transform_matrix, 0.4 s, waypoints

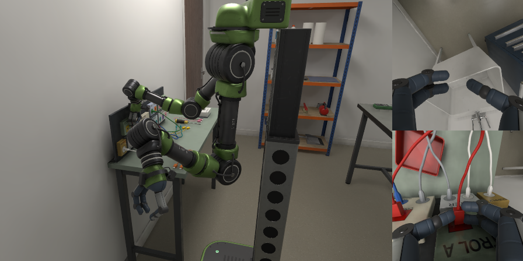R 664 -200 1017, 4 17 -98, -7 98 17, 9, tips 0 -11 127, 12 14 131, -12 15 130. L 252 521 1052, 9 28 -96, -85 52 7, 27, tips 0 22 129, 12 -21 131, -12 -21 130. Base. Camera -27 1039 1544, 24 -90 -37, -97 -26 0
right matrix: -0.997 -0.072 0.042 0.664 -0.064 0.983 0.174 -0.200 -0.054 0.171 -0.984 1.017; gripper: 0.009; thumb: 0.000 -0.011 0.127; index: 0.012 0.014 0.131; middle: -0.012 0.015 0.130
left matrix: -0.514 -0.853 0.091 0.252 -0.808 0.518 0.280 0.521 -0.286 0.070 -0.956 1.052; gripper: 0.027; thumb: 0.000 0.022 0.129; index: 0.012 -0.021 0.131; middle: -0.012 -0.021 0.130
base: 0.000 0.000 0.000

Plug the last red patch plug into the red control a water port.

right matrix: -0.997 -0.071 0.041 0.666 -0.063 0.983 0.173 -0.199 -0.053 0.169 -0.984 1.017; gripper: 0.000; thumb: 0.000 -0.005 0.123; index: 0.012 0.007 0.127; middle: -0.012 0.008 0.127
left matrix: -0.578 -0.807 0.119 0.260 -0.753 0.584 0.304 0.502 -0.315 0.086 -0.945 1.051; thumb: 0.000 0.023 0.130; index: 0.012 -0.022 0.131; middle: -0.012 -0.022 0.131
